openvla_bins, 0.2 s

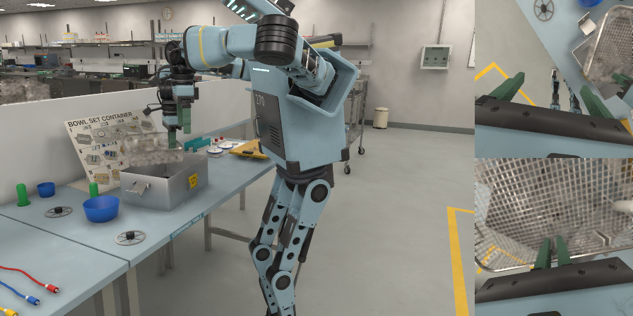R -239 -40 1291, -2 96 27, -39 -26 88, 12. L -160 -97 1054, -1 96 28, -29 -27 92, 110. Base. Camera 510, 1 -96 -28

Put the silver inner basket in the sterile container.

131 132 123 128 152 136 0 128 128 128 128 128 128 255 128 128 128
